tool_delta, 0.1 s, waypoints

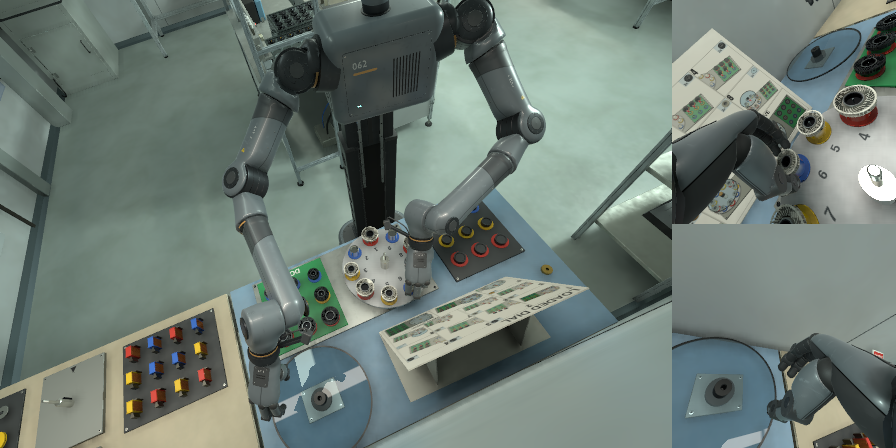R -237 810 77, 1 100 1, -20 1 -98, 46, tips 16 16 124, 26 77 124, 6 78 125, -13 40 66. L 97 890 359, 0 100 0, 11 -1 99, 38, tips 17 -18 123, 26 -73 124, 6 -72 125, -14 -42 56. Base. Camera 932, -11 83 54, 99 14 0

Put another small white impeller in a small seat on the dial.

R500500500500500500501t500499500i500500500m500500500r500500499 L500502482500500500508t500502500i501495500m500494500r500501506 B500500500
